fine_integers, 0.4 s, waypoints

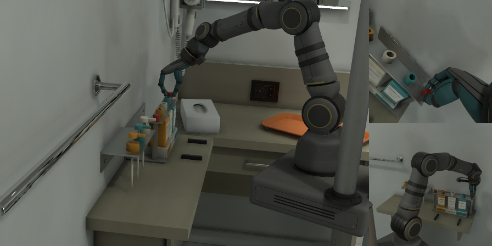R 551 17 142, 0 0 -100, 91 42 0, 10, tips 13 28 105, 18 52 105, 3 50 106. Base. Camera -360 1397 571, 50 -81 -30, -84 -54 5
55054,1679,14216,16960,26422,-29,1000,1262,2826,10467,1821,5207,10477,299,4963,10586,0,0,0

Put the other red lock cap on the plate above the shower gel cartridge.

55063,1634,13961,16954,26422,-35,0,1263,2975,10416,1866,5113,10431,305,4915,10536,3,-9,0
